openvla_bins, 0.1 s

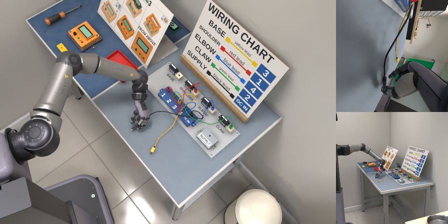R -137 54 1366, -53 72 44, 67 68 -31, 14, tips 13 21 104, 13 58 106, 5 37 62, -9 34 55. Base. Camera 1286, 2 -42 -91

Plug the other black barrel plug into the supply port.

128 129 130 128 128 128 45 128 128 128 128 128 128 128 128 128 128 128 128 128 128 128
